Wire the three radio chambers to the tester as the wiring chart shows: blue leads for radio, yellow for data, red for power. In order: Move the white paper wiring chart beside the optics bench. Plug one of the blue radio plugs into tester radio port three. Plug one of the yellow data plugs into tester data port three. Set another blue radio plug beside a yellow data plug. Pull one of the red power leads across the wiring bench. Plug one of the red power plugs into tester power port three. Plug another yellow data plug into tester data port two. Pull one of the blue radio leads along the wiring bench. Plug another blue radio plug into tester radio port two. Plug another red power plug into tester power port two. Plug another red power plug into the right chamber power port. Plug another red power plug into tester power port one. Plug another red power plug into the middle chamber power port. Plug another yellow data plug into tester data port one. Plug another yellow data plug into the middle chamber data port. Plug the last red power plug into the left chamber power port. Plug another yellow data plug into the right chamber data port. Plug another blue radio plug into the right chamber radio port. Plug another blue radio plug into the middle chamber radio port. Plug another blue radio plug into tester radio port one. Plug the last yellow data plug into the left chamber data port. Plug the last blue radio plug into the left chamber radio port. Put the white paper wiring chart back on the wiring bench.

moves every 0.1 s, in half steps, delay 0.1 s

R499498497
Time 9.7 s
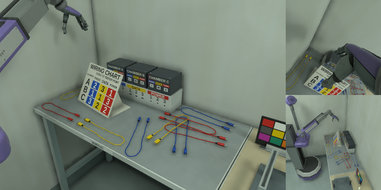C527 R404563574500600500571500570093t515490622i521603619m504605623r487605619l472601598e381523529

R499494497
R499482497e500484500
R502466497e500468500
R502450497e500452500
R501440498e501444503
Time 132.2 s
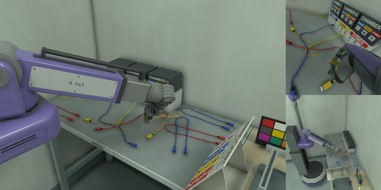C527 R497652482468595498506504600000t517535604i519561604m507533570r492529565l483531557e491595445

R481516531504574505500
R480524528504574505500
R486530522504574505500
R488536519504572505500
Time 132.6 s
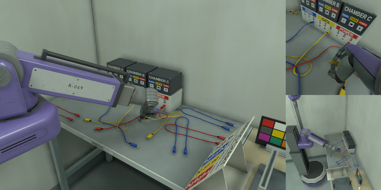C527 R493656490468593518557504582000t517535604i519561604m507533570r492529565l483531557e476598445

R493534512502556504500
R496520507502530501500
R499508502
R501502498501502498500t501506497i500494497
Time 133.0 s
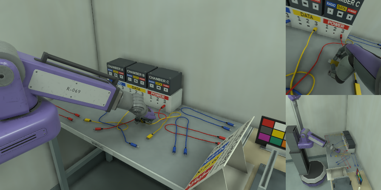C527 R492661492472592527576504565000t517535604i519561604m507533570r492529565l483531557e469602446

R501500498t501503498i500497499
Rm500500501l500500501
Ri501496498m500500502
Rl501500502
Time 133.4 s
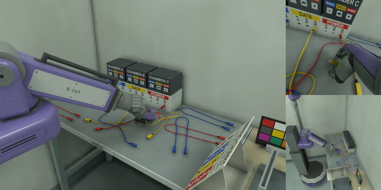C527 R493661492472592528576503565000t517535604i518562605m507533570r492529565l483531557e469602446

R506502509500492500500
R519508526500480500500
R523514531500476500500
R515520521
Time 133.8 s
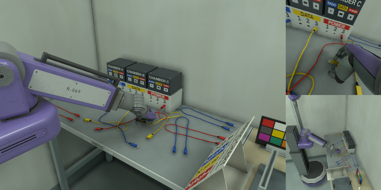C527 R494662495470592525571503571000t518535604i519561605m507532572r492529565l483531558e475604450

R504520505r499500499
R500518500m500500501
R499512497t500502499i500498499l500500501
R501508498t500501500i500501500m500500499r501500500l501500500
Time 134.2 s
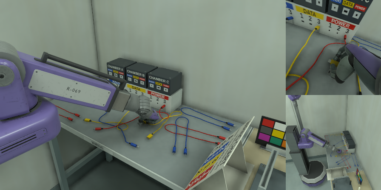C527 R496666496469592524568503573000t518535604i519561605m507532572r492529565l483531558e476607451

Rt500499500m500500499l501500500
hold
R500496500t500498500i500501500r500500499
R498494499t500498500
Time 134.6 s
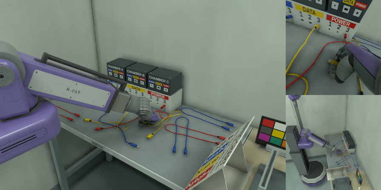C527 R496667496469592524568503573000t518533604i519563605m507532572r493529565l483531558e476608450

R501486498t500496500i499503501
R506474494m500500501r499500500l500500501
R516462486i500502500m500500503r499500502l500500502
R525458475m500501508r499500503l500499505
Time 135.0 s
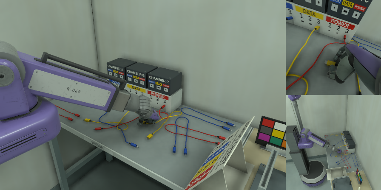C527 R496663496469592524568503573005t518530604i518566606m507532572r493529565l483531558e477604450

R527464472m499502509r499500503l500501508
R520478479m499503509r499500503l500501506
R510488492m499503507r500501503l500501504
Rm500501503r500501503
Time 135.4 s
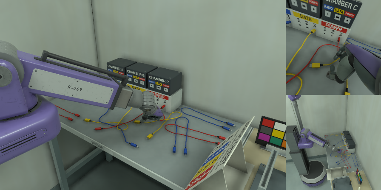C527 R501657492469592524568503573006t518529604i518566605m506535583r492529571l482531564e480600446

Rm500501503r500501503l500501502
Rr500501503l500501502
Rr500501503l500501502
Rr499501503l500501502
Rl500500504
